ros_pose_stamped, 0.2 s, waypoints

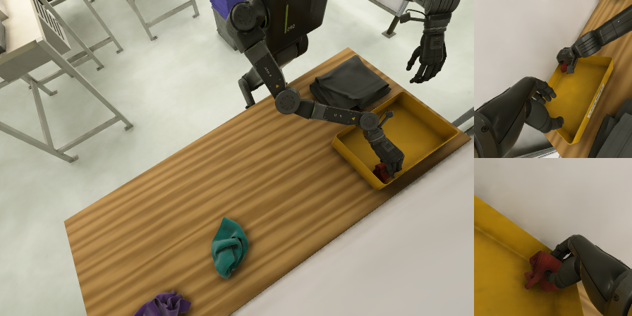R 678 15 877, 40 1 -91, 91 3 40, 16, tips 14 27 124, 21 57 126, 4 58 125, -13 53 122, -28 90 109. L 464 228 1068, 0 0 -100, -85 53 0, 45, tips 15 -17 125, 21 -77 125, 4 -77 125, -13 -76 121, -27 -79 109. Base. Camera 693 -582 1786, -41 11 -91, 53 84 -14
right_pose: {position: {x: 0.6776, y: 0.0146, z: 0.8772}, orientation: {x: 0.682, y: 0.702, z: 0.147, w: 0.145}}
right_gripper: {position: 0.0158}
right_thumb: {thumb_x: 0.0138, thumb_y: 0.0266, thumb_z: 0.1238}
right_index: {index_x: 0.0212, index_y: 0.0569, index_z: 0.1256}
right_middle: {middle_x: 0.0038, middle_y: 0.0580, middle_z: 0.1251}
right_ring: {ring_x: -0.0130, ring_y: 0.0535, ring_z: 0.1220}
right_little: {little_x: -0.0283, little_y: 0.0902, little_z: 0.1089}
left_pose: {position: {x: 0.4641, y: 0.2282, z: 1.0679}, orientation: {x: -0.485, y: 0.875, z: 0.000, w: 0.001}}
left_gripper: {position: 0.0449}
left_thumb: {thumb_x: 0.0151, thumb_y: -0.0167, thumb_z: 0.1245}
left_index: {index_x: 0.0209, index_y: -0.0766, index_z: 0.1255}
left_middle: {middle_x: 0.0044, middle_y: -0.0765, middle_z: 0.1249}
left_ring: {ring_x: -0.0126, ring_y: -0.0765, ring_z: 0.1215}
left_little: {little_x: -0.0274, little_y: -0.0787, little_z: 0.1093}
base: {forward: 0.0000, left: 0.0000, turn_left: 0.000}

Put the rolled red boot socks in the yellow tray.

right_pose: {position: {x: 0.6751, y: 0.0146, z: 0.8697}, orientation: {x: 0.683, y: 0.700, z: 0.148, w: 0.146}}
right_gripper: {position: 0.0013}
right_thumb: {thumb_x: 0.0160, thumb_y: 0.0373, thumb_z: 0.1217}
right_index: {index_x: 0.0205, index_y: 0.0505, index_z: 0.1237}
right_middle: {middle_x: 0.0042, middle_y: 0.0555, middle_z: 0.1245}
right_ring: {ring_x: -0.0126, ring_y: 0.0518, ring_z: 0.1213}
right_little: {little_x: -0.0276, little_y: 0.0904, little_z: 0.1090}
left_pose: {position: {x: 0.4642, y: 0.2280, z: 1.0678}, orientation: {x: -0.485, y: 0.875, z: 0.000, w: 0.001}}
left_gripper: {position: 0.0443}
left_thumb: {thumb_x: 0.0152, thumb_y: -0.0165, thumb_z: 0.1241}
left_index: {index_x: 0.0209, index_y: -0.0759, index_z: 0.1254}
left_middle: {middle_x: 0.0046, middle_y: -0.0773, middle_z: 0.1253}
left_ring: {ring_x: -0.0128, ring_y: -0.0769, ring_z: 0.1217}
left_little: {little_x: -0.0277, little_y: -0.0787, little_z: 0.1098}
base: {forward: 0.0001, left: 0.0000, turn_left: 0.000}
